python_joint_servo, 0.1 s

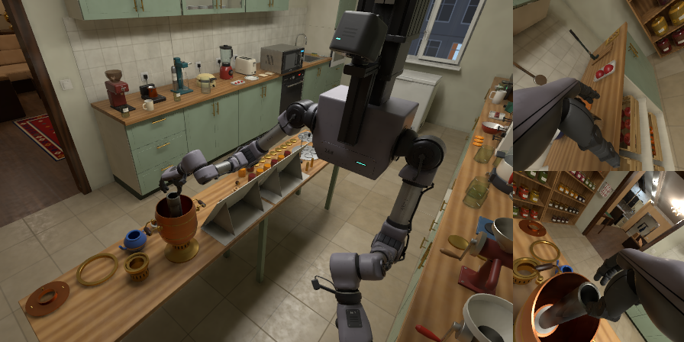R joints 5 40 104 -2 -96 66, 441 -579 372, -4 -14 -99, 40 -91 12, 41, tips 15 19 124, 23 75 125, 5 75 126, -11 40 62, -27 38 56. L joints 12 2 114 151 88 -159, 528 273 334, 4 25 -97, -83 -53 -17, 96, tips 15 12 123, 26 -105 124, 5 -106 125, -16 -106 122, -40 -102 103. Torso joints 628. Base. Camera 951 281 1117, -65 -51 -55, -64 77 4
right.servo_j([0.093, 0.695, 1.812, -0.038, -1.670, 1.144])
right.gripper.move(0.041)
right.move_thumb(0.015, 0.019, 0.124)
right.move_index(0.023, 0.075, 0.125)
right.move_middle(0.005, 0.075, 0.126)
right.move_ring(-0.011, 0.040, 0.062)
right.move_little(-0.027, 0.038, 0.056)
left.servo_j([0.201, 0.042, 1.989, 2.628, 1.536, -2.775])
left.gripper.move(0.096)
left.move_thumb(0.015, 0.012, 0.123)
left.move_index(0.026, -0.105, 0.124)
left.move_middle(0.005, -0.106, 0.125)
left.move_ring(-0.016, -0.106, 0.122)
left.move_little(-0.040, -0.102, 0.103)
torso.move(0.628)
base.move(0.000, 0.000, 0.000)

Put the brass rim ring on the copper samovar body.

right.servo_j([0.094, 0.698, 1.816, -0.035, -1.675, 1.143])
right.gripper.move(0.042)
right.move_middle(0.005, 0.075, 0.125)
right.move_ring(-0.012, 0.041, 0.065)
right.move_little(-0.027, 0.038, 0.059)
left.servo_j([0.202, 0.042, 1.992, 2.631, 1.537, -2.767])
